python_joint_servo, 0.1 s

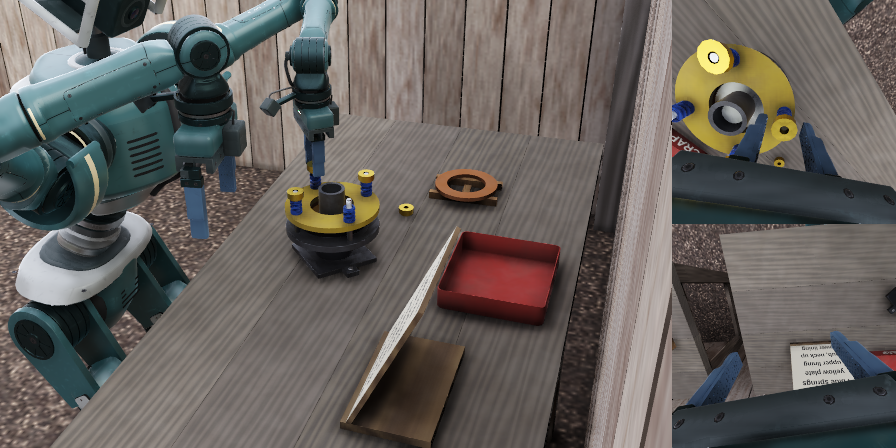R joints 152 55 -122 101 -54 105 -148, 376 -299 349, -1 -1 -100, -16 99 0, 110. L joints 117 56 -106 133 -74 85 -70, 320 192 160, 0 0 -100, -59 81 0, 41. Torso joints 382. Base. Camera 861 -1167 898, -30 81 -51, 94 33 -3
right.servo_j([2.647, 0.961, -2.134, 1.767, -0.949, 1.834, -2.585])
right.gripper.move(0.110)
left.servo_j([2.047, 0.981, -1.850, 2.322, -1.295, 1.482, -1.224])
left.gripper.move(0.041)
torso.move(0.382)
base.move(0.000, 0.000, 0.000)

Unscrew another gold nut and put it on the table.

right.servo_j([2.647, 0.962, -2.135, 1.769, -0.950, 1.833, -2.585])
left.servo_j([2.025, 0.982, -1.828, 2.321, -1.300, 1.493, -1.726])
